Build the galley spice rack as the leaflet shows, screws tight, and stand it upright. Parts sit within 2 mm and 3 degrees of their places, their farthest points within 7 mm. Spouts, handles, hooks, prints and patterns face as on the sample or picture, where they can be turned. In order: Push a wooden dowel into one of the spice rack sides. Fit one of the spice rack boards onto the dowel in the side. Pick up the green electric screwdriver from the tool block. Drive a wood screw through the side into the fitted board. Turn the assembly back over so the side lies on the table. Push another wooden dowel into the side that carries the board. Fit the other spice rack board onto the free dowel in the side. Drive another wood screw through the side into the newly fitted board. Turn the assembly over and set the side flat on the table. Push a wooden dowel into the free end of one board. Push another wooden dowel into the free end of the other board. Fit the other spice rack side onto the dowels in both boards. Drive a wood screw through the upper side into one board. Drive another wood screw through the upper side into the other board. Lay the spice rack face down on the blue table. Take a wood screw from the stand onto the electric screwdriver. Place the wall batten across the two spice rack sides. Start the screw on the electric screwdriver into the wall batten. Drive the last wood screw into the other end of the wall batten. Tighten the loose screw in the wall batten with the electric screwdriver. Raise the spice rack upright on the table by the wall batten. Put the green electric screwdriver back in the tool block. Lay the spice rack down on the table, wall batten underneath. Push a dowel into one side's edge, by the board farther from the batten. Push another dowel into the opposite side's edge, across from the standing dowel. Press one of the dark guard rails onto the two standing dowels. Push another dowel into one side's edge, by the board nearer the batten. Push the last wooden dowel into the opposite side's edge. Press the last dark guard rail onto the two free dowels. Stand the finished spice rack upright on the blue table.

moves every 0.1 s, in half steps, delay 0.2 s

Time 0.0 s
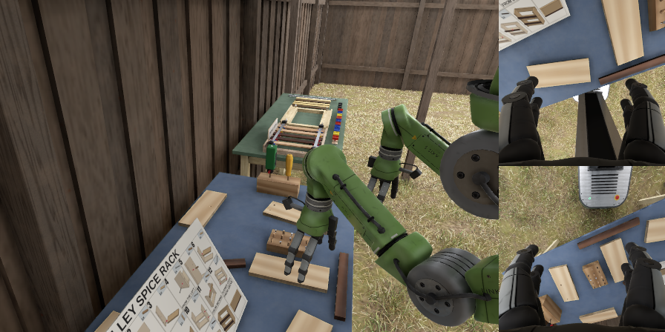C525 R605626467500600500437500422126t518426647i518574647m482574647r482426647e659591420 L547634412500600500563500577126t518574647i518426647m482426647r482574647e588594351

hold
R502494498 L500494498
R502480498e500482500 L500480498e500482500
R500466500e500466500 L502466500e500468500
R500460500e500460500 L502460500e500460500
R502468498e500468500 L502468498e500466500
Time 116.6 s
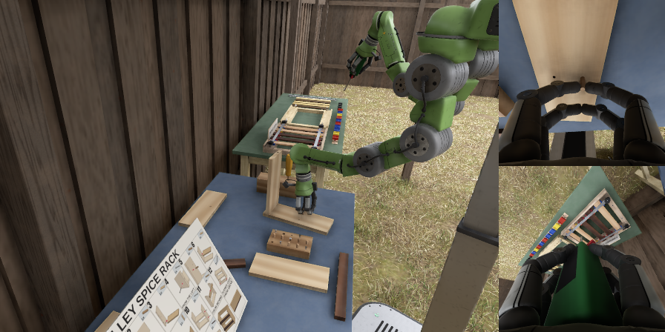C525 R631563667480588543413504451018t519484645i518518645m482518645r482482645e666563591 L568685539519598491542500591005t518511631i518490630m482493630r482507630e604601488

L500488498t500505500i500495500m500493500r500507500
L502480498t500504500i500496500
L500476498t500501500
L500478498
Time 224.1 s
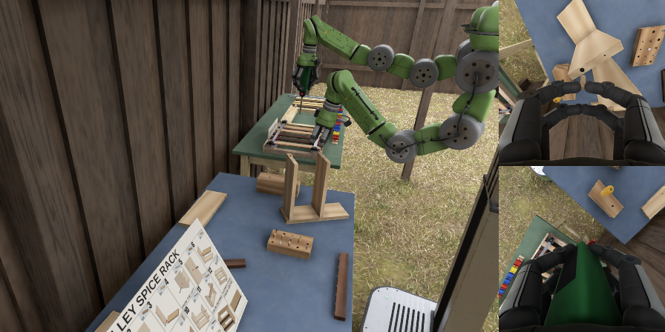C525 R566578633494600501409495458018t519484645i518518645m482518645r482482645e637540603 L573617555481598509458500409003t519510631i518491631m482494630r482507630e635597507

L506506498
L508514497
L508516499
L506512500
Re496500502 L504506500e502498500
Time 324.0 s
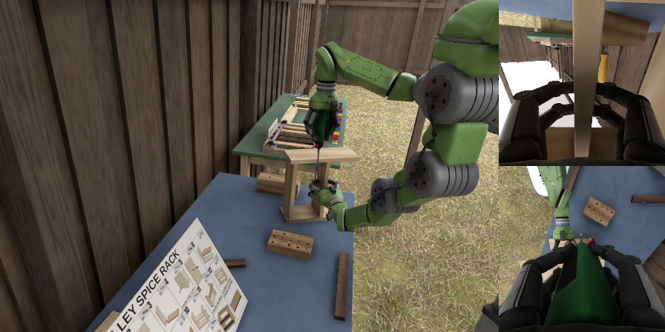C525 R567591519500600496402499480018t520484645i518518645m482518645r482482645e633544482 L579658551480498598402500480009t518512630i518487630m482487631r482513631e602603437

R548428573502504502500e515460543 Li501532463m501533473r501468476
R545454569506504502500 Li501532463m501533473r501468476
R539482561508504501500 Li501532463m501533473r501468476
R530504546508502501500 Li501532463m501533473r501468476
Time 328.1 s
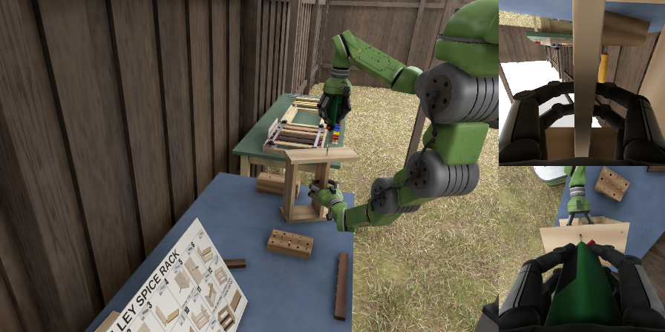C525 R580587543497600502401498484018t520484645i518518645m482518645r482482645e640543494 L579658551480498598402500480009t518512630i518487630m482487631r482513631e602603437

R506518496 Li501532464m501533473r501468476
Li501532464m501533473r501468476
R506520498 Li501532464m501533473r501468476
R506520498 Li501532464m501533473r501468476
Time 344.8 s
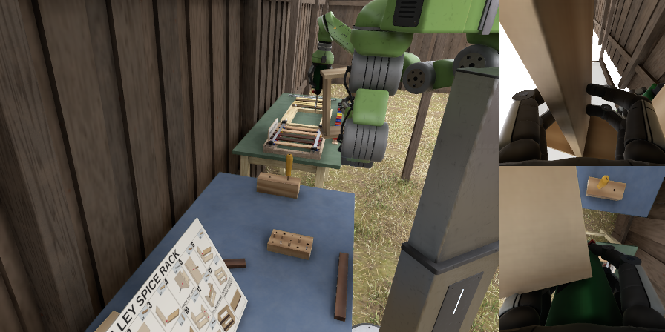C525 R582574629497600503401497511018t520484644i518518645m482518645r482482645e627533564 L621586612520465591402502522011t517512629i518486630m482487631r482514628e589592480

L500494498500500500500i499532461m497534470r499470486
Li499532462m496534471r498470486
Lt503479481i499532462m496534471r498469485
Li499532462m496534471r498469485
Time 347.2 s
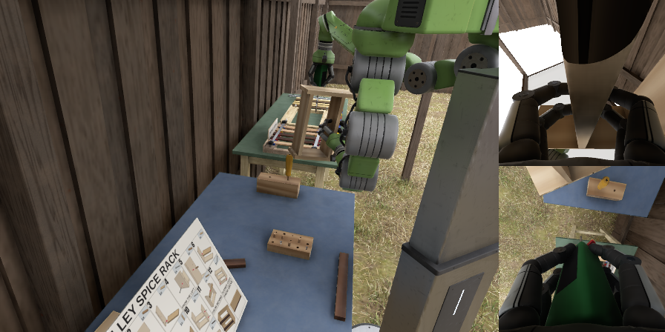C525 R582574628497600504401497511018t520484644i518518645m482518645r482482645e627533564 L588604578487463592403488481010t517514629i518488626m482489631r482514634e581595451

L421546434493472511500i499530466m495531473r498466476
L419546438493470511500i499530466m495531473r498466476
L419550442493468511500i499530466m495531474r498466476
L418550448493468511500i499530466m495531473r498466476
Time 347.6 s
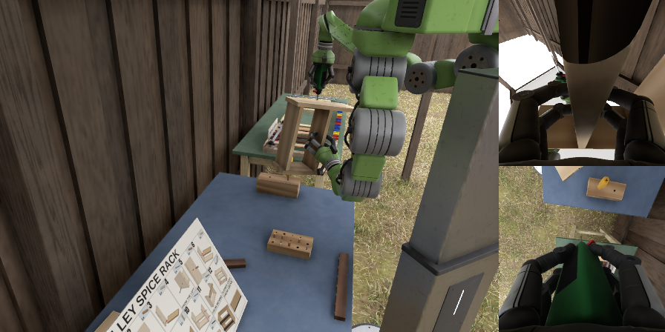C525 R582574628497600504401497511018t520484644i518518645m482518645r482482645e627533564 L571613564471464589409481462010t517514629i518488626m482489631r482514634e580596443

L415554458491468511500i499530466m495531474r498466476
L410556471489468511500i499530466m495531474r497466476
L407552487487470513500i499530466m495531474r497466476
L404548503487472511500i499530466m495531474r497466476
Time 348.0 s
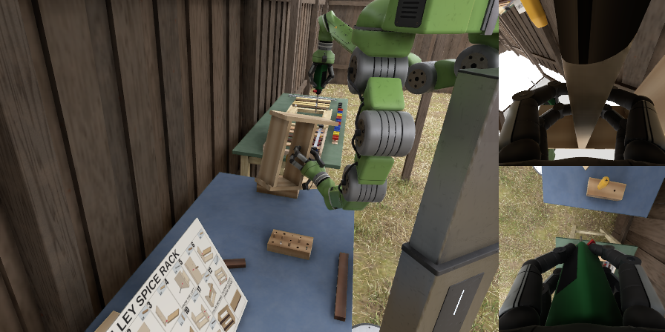C525 R582574627497600504401497511018t520484644i518518645m482518645r482482645e627533564 L553625554454465582421474445010t517514629i518488626m482489631r482514634e582598442

L403540521485476509500i499531466m495531474r497466476
L404530535480480506500i499530466m495531474r497466476
L407520549478486502500i499531466m495531474r497466476e477496570
L410512557476494496500i499530466m495531474r497466476e471488564
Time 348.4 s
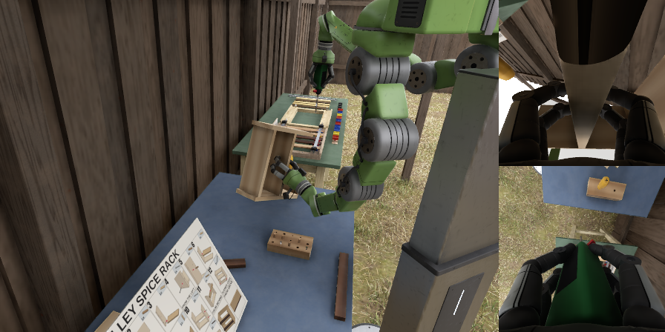C525 R582574627497600504401497511018t520484644i518518645m482518645r482482645e627533564 L532636555441468574435464433010t517514629i518488626m482489631r482514634e583603453

L415502565471500490500i499531466m495531474r497466476
L421496568465504485500i498531466m495531474r497466476
L431492563462508481500t502478483i500530479m500532470r500465465
L444490554460510477500
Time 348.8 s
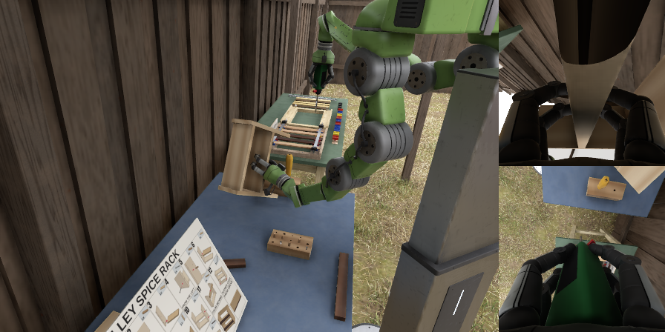C525 R582574628497600504401497511018t520484644i518518645m482518645r482482645e627533564 L515640566437478575438456435010t517514629i518488626m482489631r482514634e578602466

L457492537458510475500
L468490525460510477500i500531475m500532469
L475494508460508479500
L478496496462508481500
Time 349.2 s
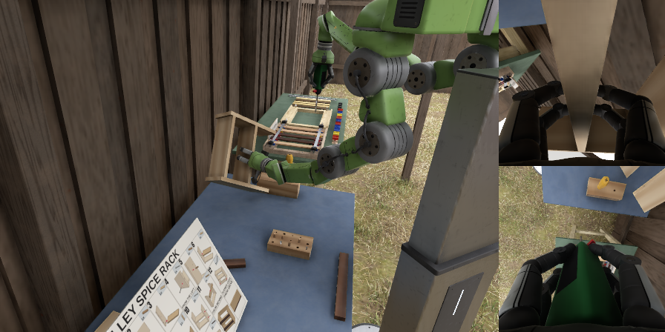C525 R582574628498600504401497511018t520484644i518518645m482518645r482482645e627533563 L500640581442511581426452454010t517513630i518487628m482488631r482514633e573595472

L483500483463510483500
L488506477461512483500r500466467
L490508469457512485500
L493514460455512485500
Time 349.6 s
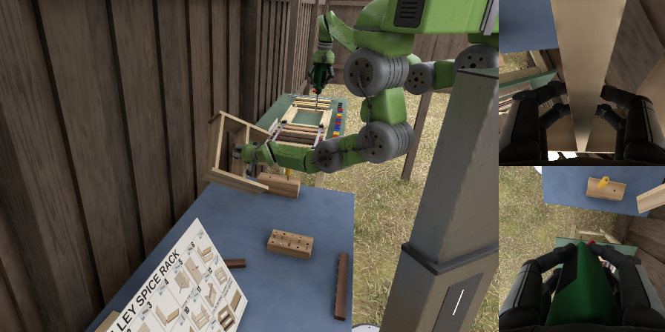C525 R582574628498600504401497511018t520484644i518518645m482518645r482482645e627533563 L496642581452542577416454472010t517513630i518487628m482488631r482514633e570591473

L498518454455514485500
L502524448457516487500
L504528442457518487500
L503532438457520487500
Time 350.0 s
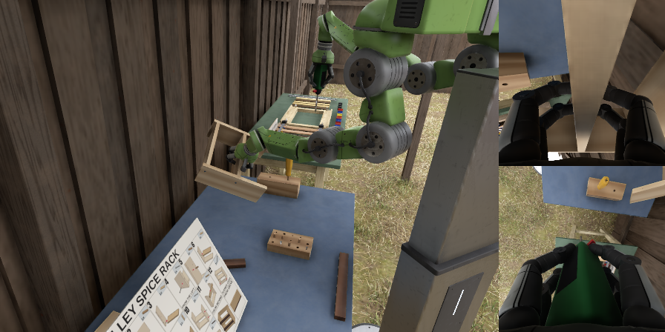C525 R582574628498600504401497511018t520484644i518518645m482518645r482482645e627533563 L495647574466570563408460495010t517513630i518488628m482488631r482514633e565584477

L503536436457520489500
L505544435457520489500
L503544440459518489500t502478481i500531473m500532470r500466468
L504544448461518489500
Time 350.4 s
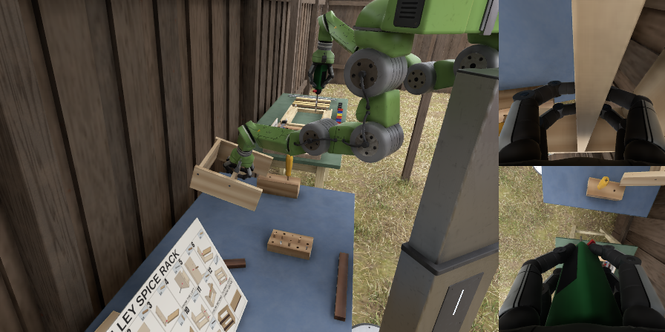C525 R582574628498600504401497511018t520484644i518518645m482518645r482482645e627533563 L495656561483589543406472519010t516513630i518488628m482488631r482514633e559580480

L505540460463518491500
L506534471467518492500
L505530482474514496500
L505530488482510499500
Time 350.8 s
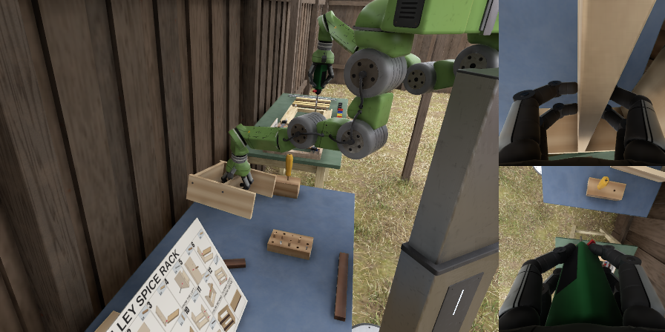C525 R582574628498600504401497511018t520484644i518518645m482518645r482482645e627533563 L495667550496599517408490538010t518514631i518488628m482489631r482514633e550578488

L506532494492506501500
L508538495t500478480i500531471m500532472r500465471
L508538495496500502500
L506528498i500531468m500532474r500466473
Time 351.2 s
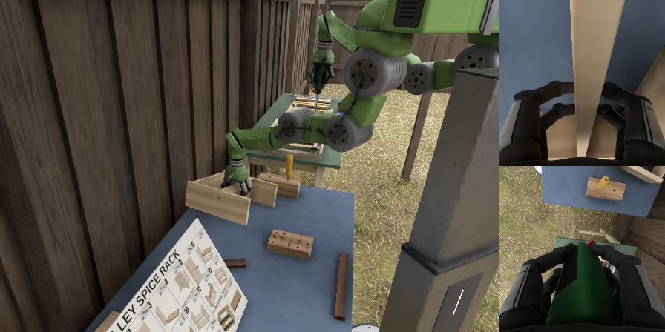C525 R582574628497600504401497511018t520484644i518518645m482518645r482482645e627533563 L495675548501600504411499546009t518514631i518488629m482488630r482514631e544578495

L506516498
Li500531466
Le514546495
Lm500532475r500466475
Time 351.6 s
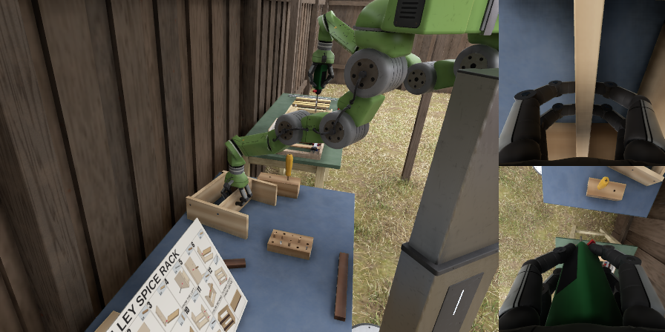C525 R582574627498600504401497511018t520484644i518518645m482518645r482482645e627533564 L495681547501600504411499546009t519513631i518488630m482488630r482514631e543580497

hold
R504492498 L506510496t499481486i500528475m500529480r500469480
Lt500492500i500518491m500519498r500480497
Lt500518516i500488517m500485519r500514518
R502500498498500500500 Lt500545518i500456520m500453520r500545519
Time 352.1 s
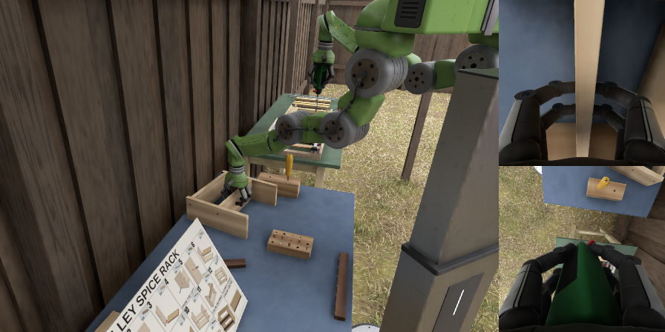C525 R582573627497600504401497511018t520484644i518518645m482518645r482482645e627533564 L495681548501600504411499546009t519513631i518488630m482488629r482514631e542580497

Lt500557512i500442515m500444512r500552512
Lt500539502i500450502m500455501r500543500
Lt500520497i500472496m500475496r500526495
Rt498528485i501458474m501458474r501541475 Lt500508497i500489496m500488496
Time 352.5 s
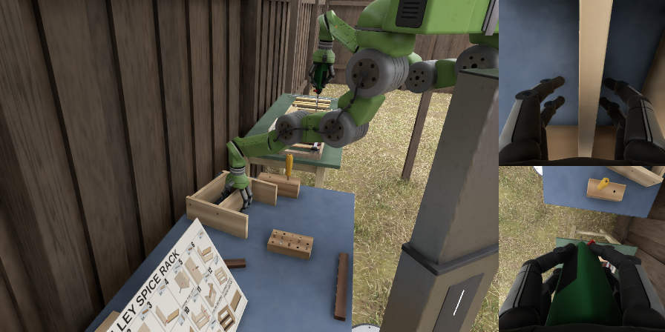C525 R582573628497600503401497511018t520484644i518518645m482518645r482482645e627532564 L496683548500600503411499546082t518552651i518454651m482452651r482548652e542580498

Lm500493498
L506488496t500504499i500498499m500497499
L504472498e509504491
L502452498t500500501e517510483
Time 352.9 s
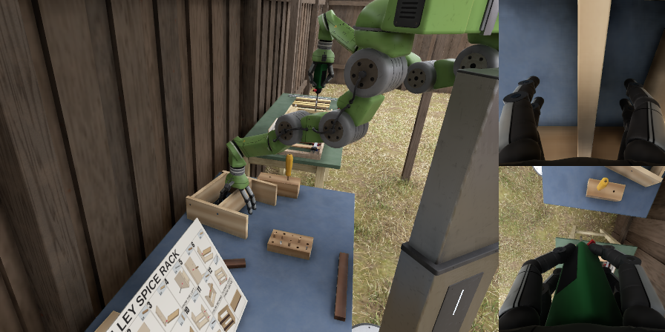C525 R582573628497600504401497511018t520484644i518518645m482518645r482482645e627532564 L496683547500600502411499546126t518572647i518427647m482428647r482573647e543580497

L502434496t500499500e520510478
L499416492502498502500e522508474
L497400486504496504500e526500468
L490390479504494506500
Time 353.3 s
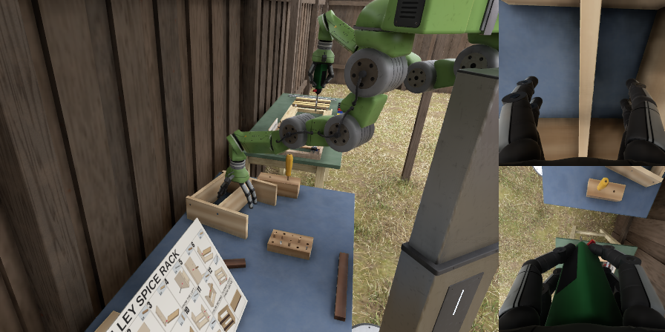C525 R582573628497600503401497511018t520484644i518518645m482518645r482482645e627532564 L496674547499600502411498546126t518575647i518426647m482426647r482574647e547582493

L482386469504490504500
L473386464502488502500
L469386462500488500500
L469386462500488498500
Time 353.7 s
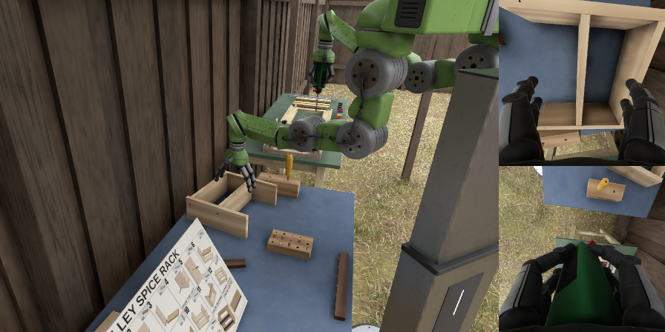C525 R582573627497600503401497511018t520484644i518518645m482518645r482482645e627532564 L493652543496600506409493542126t518574647i518426647m482426647r482574647e552580486

L469390462498488498500
R506496496 L471398464498490496500
L473406468498492496500
L478418472498492496500e474460506
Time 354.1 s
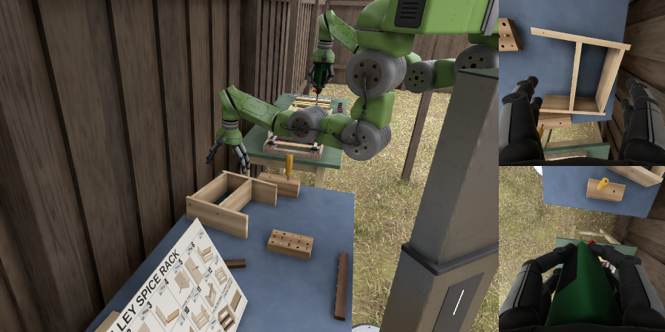C525 R582573627497600503401497511018t520484644i518518645m482518645r482482645e627532564 L487631536495600506406493534126t518574647i518426647m482426647r482574647e550571483

L480434477496494498500e475472508
L485448483498496498500e477474508
L489460487498496498500e481478508
L495472490e485488507
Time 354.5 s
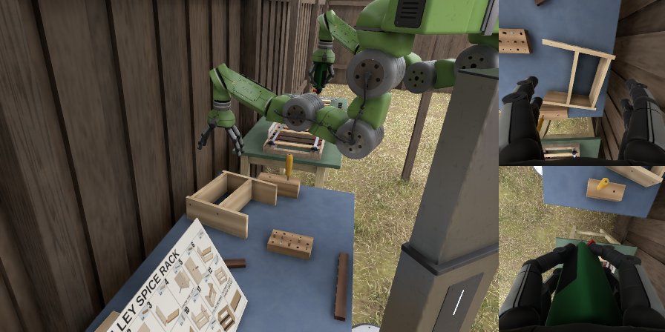C525 R582573627497600504401497511018t520484644i518518645m482518645r482482645e627532564 L481612530497600504404496528126t518574647i518426647m482426647r482574647e545563483

hold
L504494498
L504496498500500500500
L504498498
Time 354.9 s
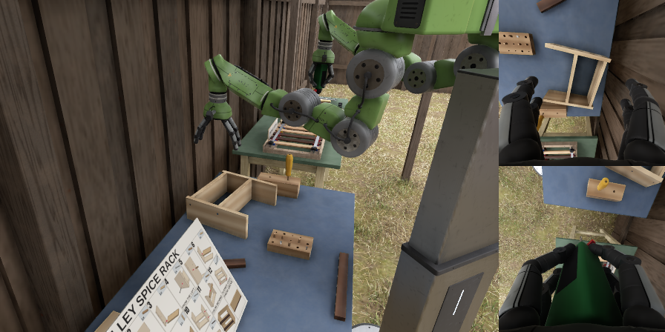C525 R582573627497600503401497511018t520484644i518518645m482518645r482482645e627532564 L479606528498600503404497527126t518574647i518426647m482426647r482574647e543560483

B499502503
B495507512
B489516526
B482525541
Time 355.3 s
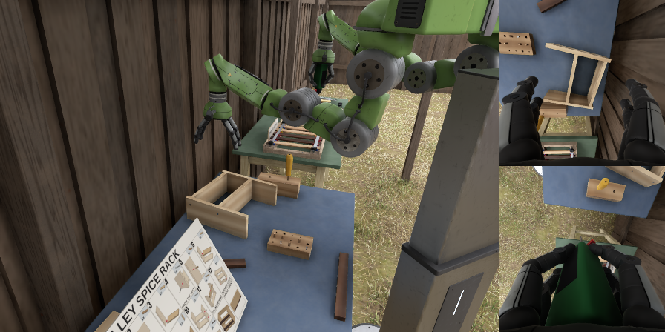C525 R582573627497600503401497511018t520484644i518518645m482518645r482482645e626532564 L478606528498600503404497526126t518574647i518426647m482426647r482574647e543560483

B475533553
B470538563
B466542571
B465544575
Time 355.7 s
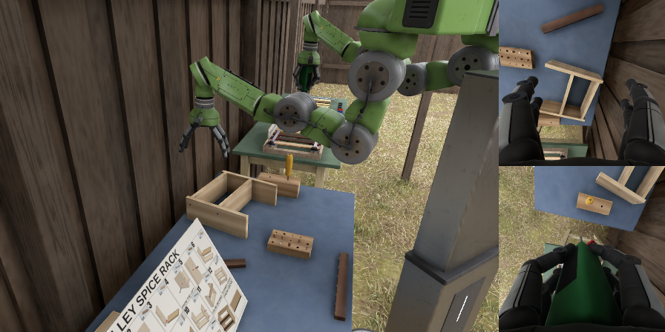C525 R559574612496600502400496500018t520484644i518518645m482518645r482482645e610532552 L467606502497600502401497516126t518574647i518426647m482426647r482574647e535560462

B464545575
B466543572
B468539566
B473534558
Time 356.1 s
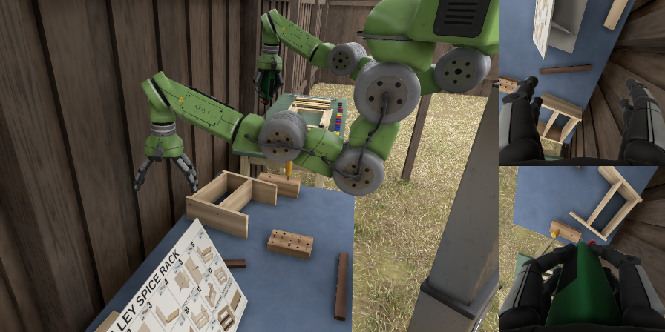C525 R517573568497600503402497479018t520484644i518518645m482518645r482482645e581532523 L451606441497600502400497494126t518574647i518426647m482426647r482574647e527560419

B478528548
B485521534
B492512519
hold
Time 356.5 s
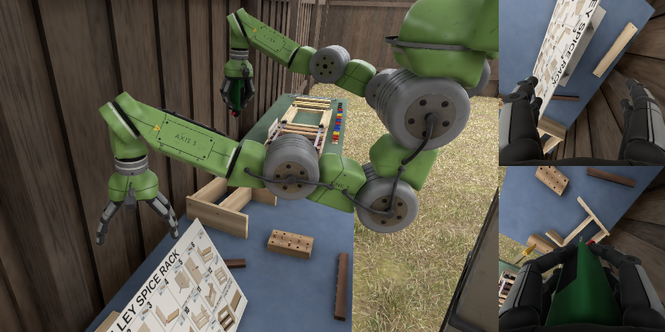C525 R493573528496600502407497462018t520484644i518518645m482518645r482482645e563532495 L450606392497600502403497477126t518574647i518426647m482426647r482574647e528560384

hold
hold
hold
hold
